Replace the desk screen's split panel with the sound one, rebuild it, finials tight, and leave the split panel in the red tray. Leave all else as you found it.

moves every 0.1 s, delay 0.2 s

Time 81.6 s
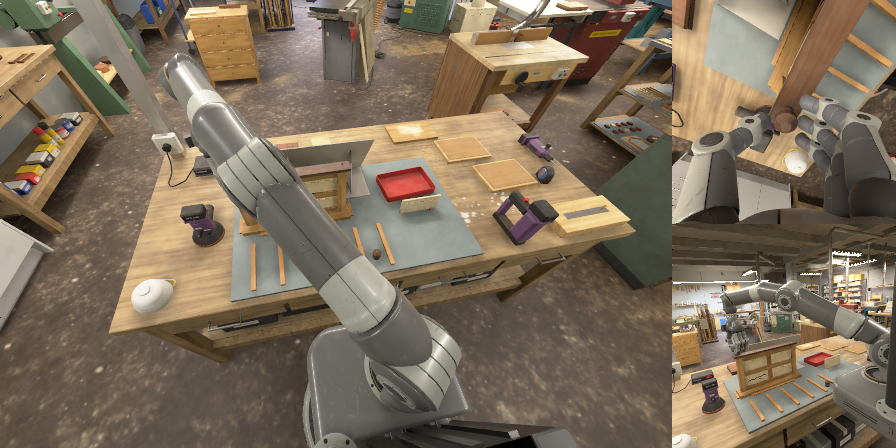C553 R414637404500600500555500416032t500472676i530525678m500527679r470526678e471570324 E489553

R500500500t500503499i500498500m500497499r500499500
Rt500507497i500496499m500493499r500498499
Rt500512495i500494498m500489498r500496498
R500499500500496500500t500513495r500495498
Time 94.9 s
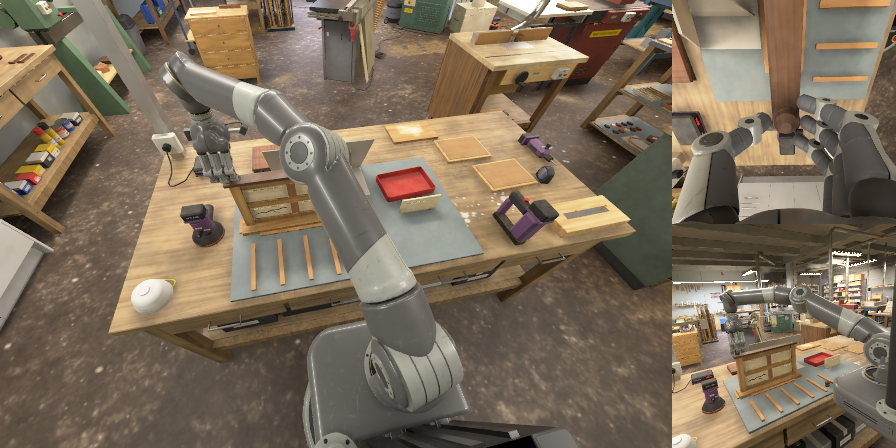C553 R414636404500600500513500401040t500469676i530527677m500532679r470527677e491574343 E489553

R501500499500509500500r500502501
R501500499500528500500r500501500e496493494
R501500500500543500500e491489488
R500499499500549500500e487487484
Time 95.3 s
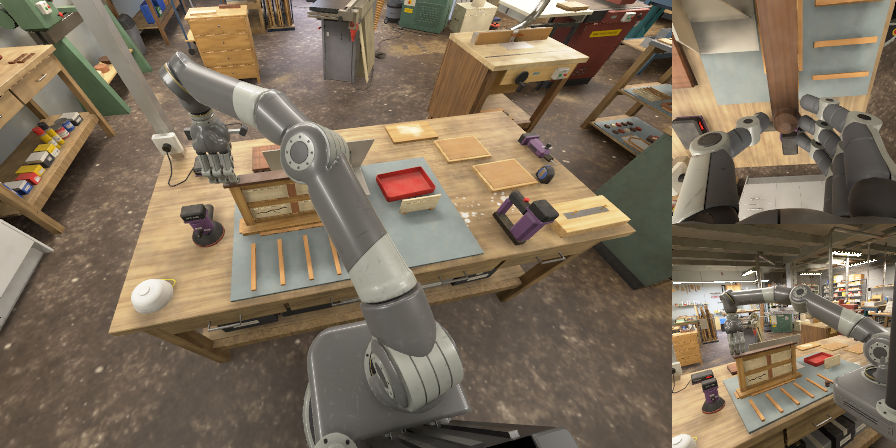C553 R414637404500600500494500400039t500468676i530529678m500531678r470530678e491573342 E489553

R501499499500551500500e486487483
R501499500500551500500
R501499500500550500500
R501500500500549500500
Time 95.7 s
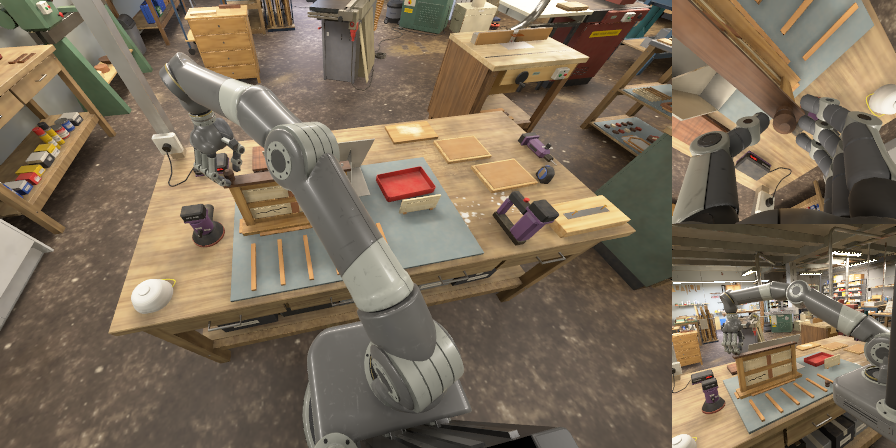C553 R414636404500600500433500426039t500468676i530530678m500531678r470530678e487569337 E489553

R501500499500549500500
R500499499500550500500
R500499499500550500500
R500500499500549500500
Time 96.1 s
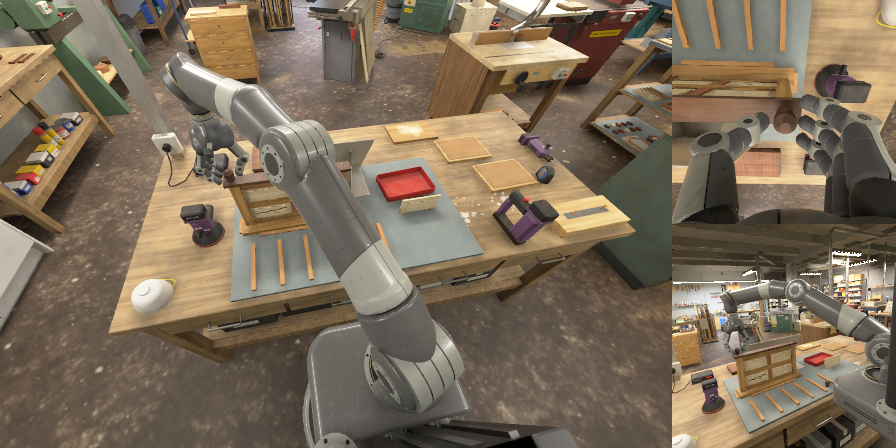C553 R414636404500600500400500492039t500468676i530530678m500531678r470530678e485567335 E489553

R500500499500549500500
R500500499500550500500
R500500500500550500500
R500500500500549500500
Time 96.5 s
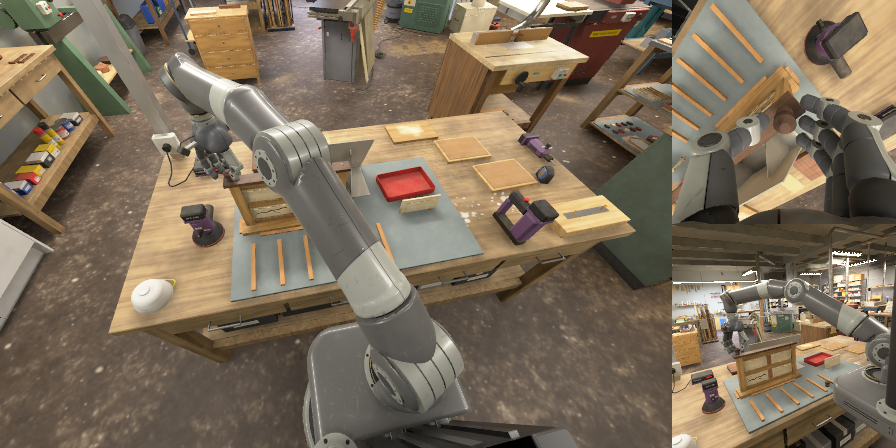C553 R414636404500600500428500570039t500468676i530530678m500531678r470530678e482566332 E489553

R499500499500549500500
R499500500500550500500
R499500500500549500500
R500500500500549500500
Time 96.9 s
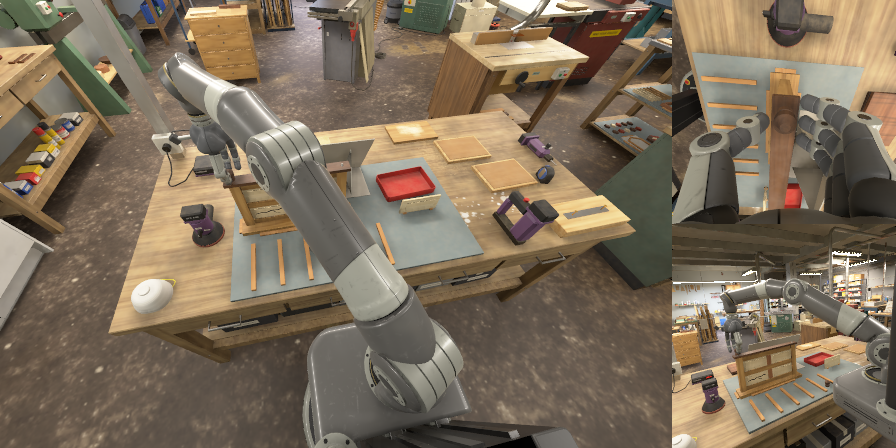C553 R414636403500600500487500599039t500468676i530530678m500531678r470530678e481566331 E489553

R500500500500550500500
R500500501500551500500
R500500501500552500500
R499499500500552500500
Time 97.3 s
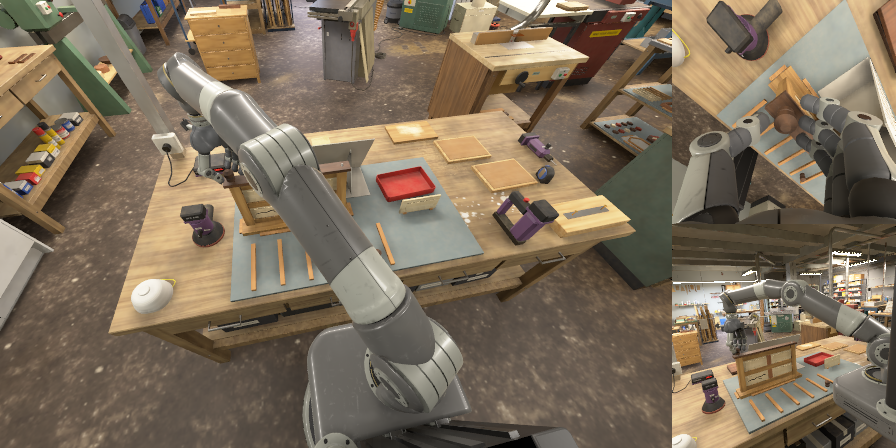C553 R414636404500600500559500581039t500468676i530530678m500531678r470530678e478567329 E489553

R500499500500552500500
R500500501500552500500
R500500501500552500500
R500500501500552500500
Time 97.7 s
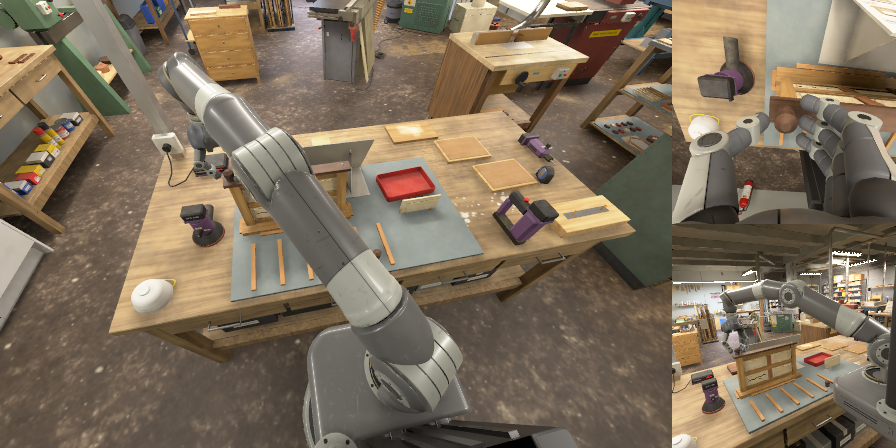C553 R413636404500600500599500515039t500468676i530530678m500531678r470530678e476568327 E489553

R501500500500552499500
R501500500500552499500
R500500501500546500500t500505500i500495500m500494500r500495500
R501500501501527500500
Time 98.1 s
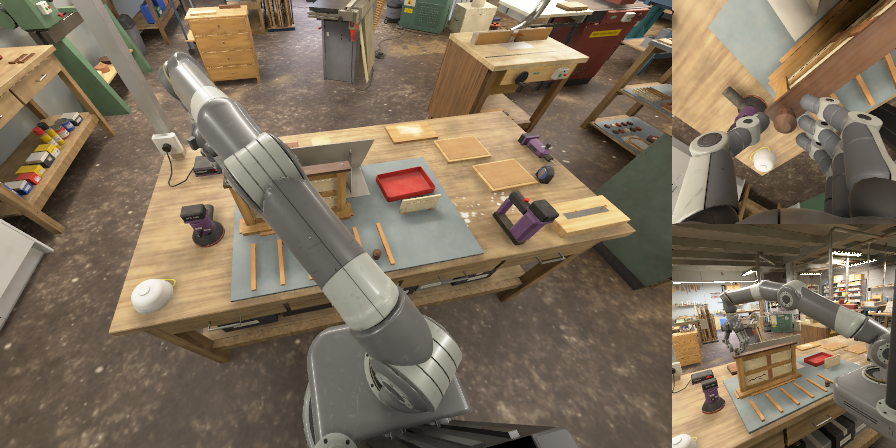C553 R414636404500600500580500439039t500468676i530530678m500531678r470530678e473569326 E489553

R501500500501509500500
R500499499500501500500t500505500i500495500m500500499r500495500
Rt500505500i500495500r500495500
Rt500500501i500501500m500498499r500501500
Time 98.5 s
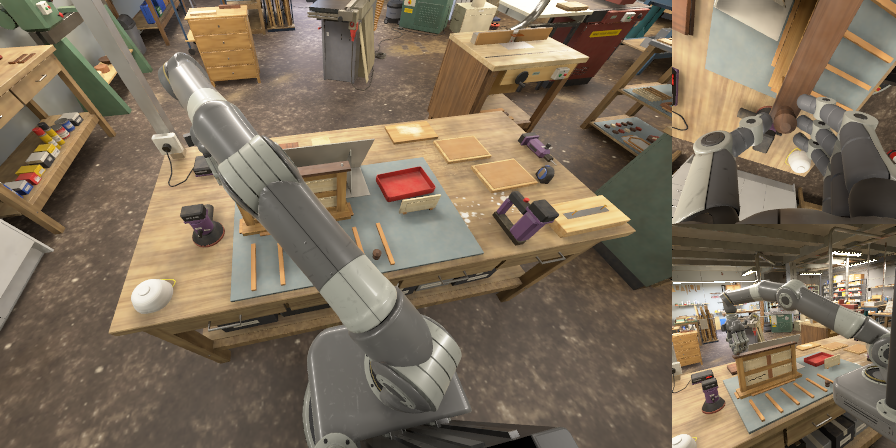C553 R414636404500600500554500416031t500473676i530524678m500527679r470525678e471569324 E489553

Rt500504498i500499499m500494499r500499499
Rt500510496i500497498m500491498r500497498
R500500500500495500500t500514495i500493498m500490498r500493498
R500500500500476500500t500513495
R500499499500458500500i500496499m500489497r500496499
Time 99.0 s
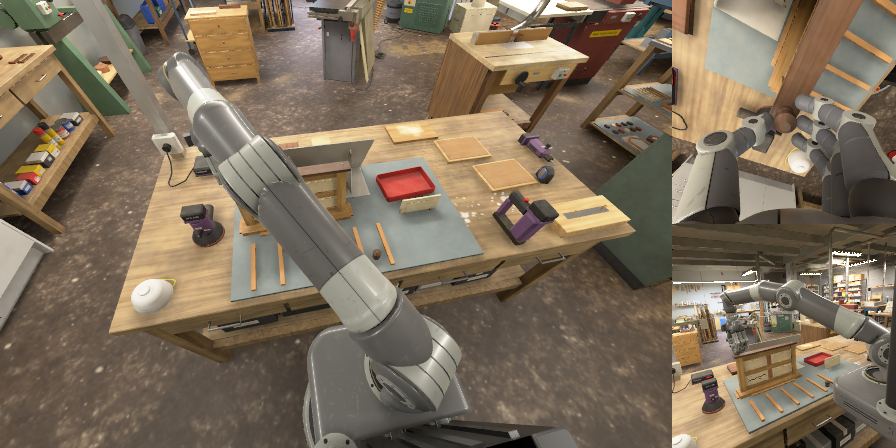C553 R414636404500600500555500417027t500476675i530521677m500527678r470521677e472569324 E489553

R500499499500451500500t500513495i500497499m500487497r500497499
R501499499500449500500i500498500r500498500
R501499499500449501500t500512496
R501500500500449501500
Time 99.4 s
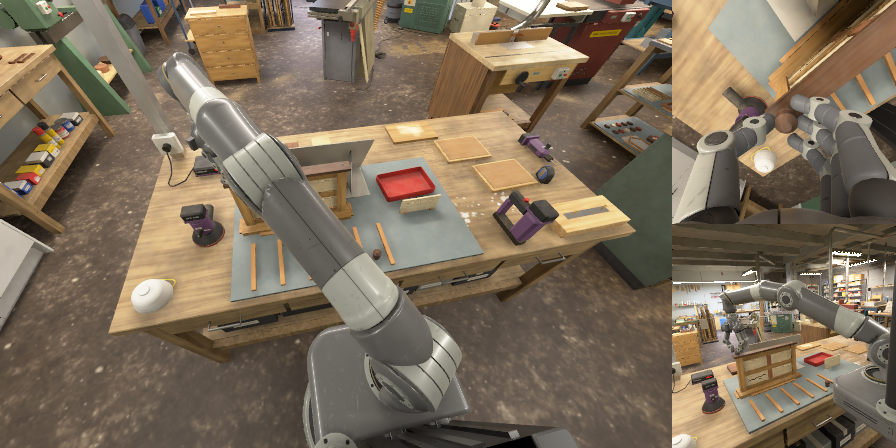C553 R413636404500600500593500464026t500477675i530516675m500527678r470516675e474569326 E489553

R501500500500449500500i500499500r500499500
R501500500500450500500
R501500500500450501500t500511496
R502499501500449501500t500510497i500501500m500487497r500501500
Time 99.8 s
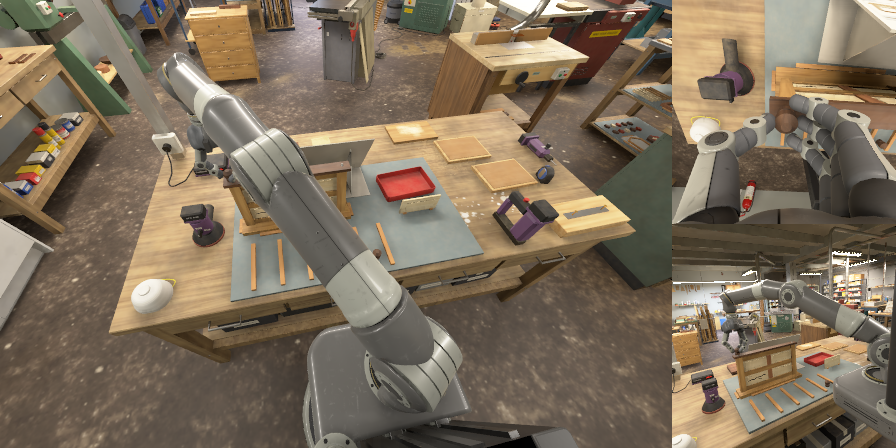C553 R413636404501600500592499540026t500477675i530515676m500527678r470515676e476568327 E489553

R502499501500449500500t500509497m500488497
R501500501500450500500
R500500500500450500500t500508498i500501501r500501501
R501500500500449500500
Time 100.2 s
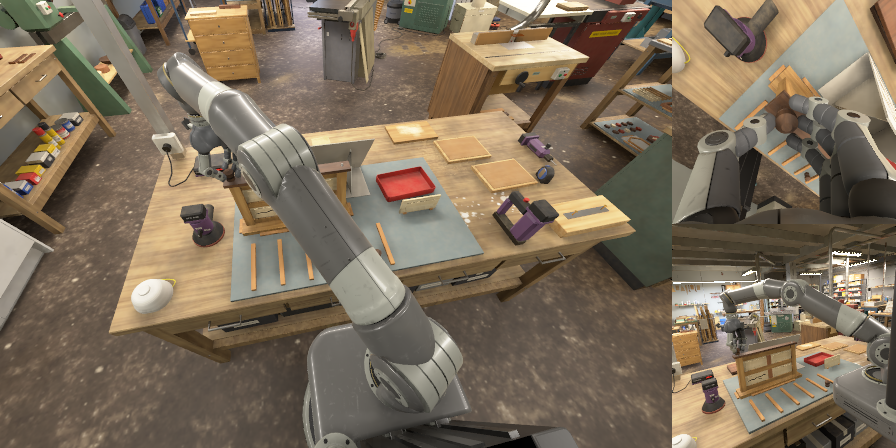C553 R414636403500600500547500588026t500477675i530515676m500527679r470515676e478567328 E489553

R501500501500459500500
R500498500500479500500
R500497500t500507498i500501500m500489497r500501500
Rt500506498m500490498
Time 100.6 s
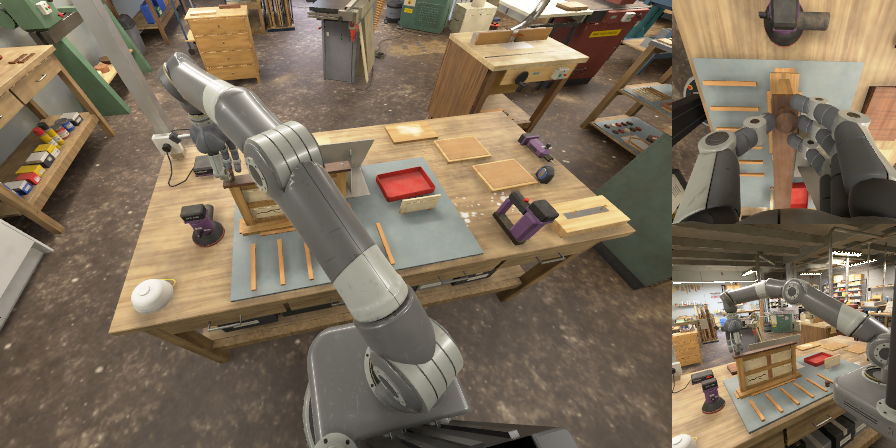C553 R414636403500600500474500597026t500477676i530516677m500527679r470516677e480566330 E489553

R500499500t500505498i500502500m500491498r500502500
hold
Rt500504498m500489497
Rt500505498
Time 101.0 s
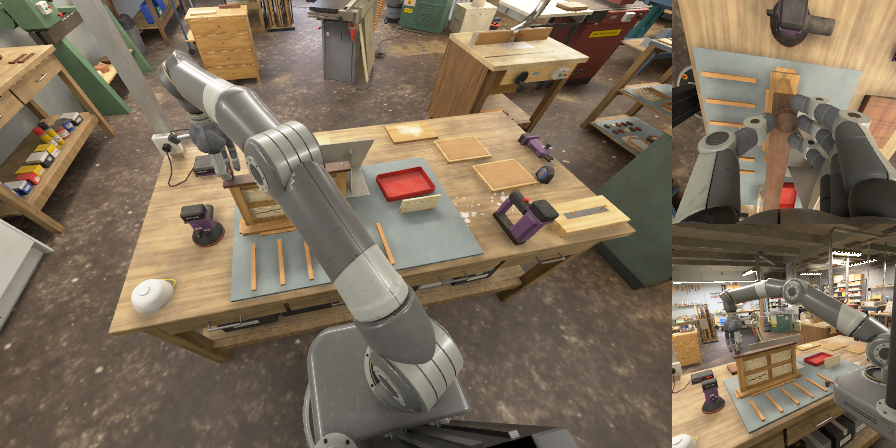C553 R414635403500600500472500596027t500477675i530517677m500528679r470517677e480566330 E489553

R500499500t500507498i500499500m500488497r500499500
R501494499t500509498i500498500r500498500
R502490497t500509497
R505492487m500487496
R508497476t500508498m500488497
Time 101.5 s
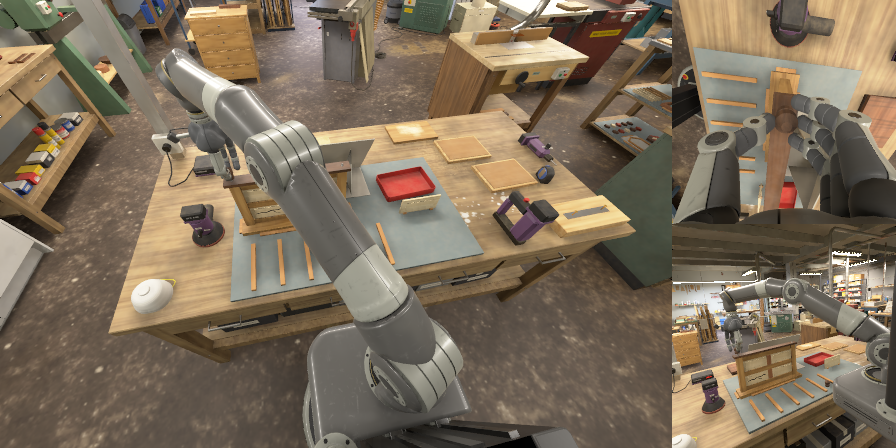C553 R414633403500600500473500596026t500477675i530517677m500527679r470517677e481565329 E489553

R512501465500501500500t500506498
R515503458t500505499i500501500m500489497r500501500
R516507455500501500500t500504499m500490497
R517511455499501500500t500503499i500502500r500502500
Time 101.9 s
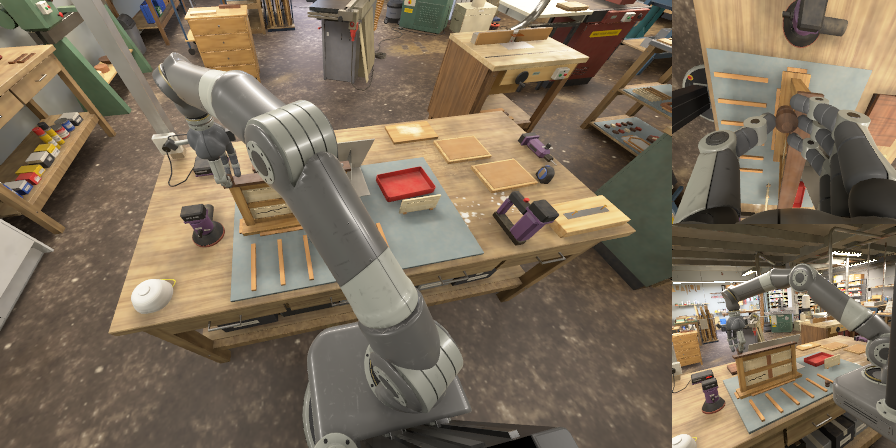C553 R419634389500600501474499596027t500477676i530516677m500527679r470516677e488550319 E489553

R517523462499502500500
R516536474
R513546488499501499500t500505498m500490497
R510549500499501499500t500507498i500499500m500489497r500499500
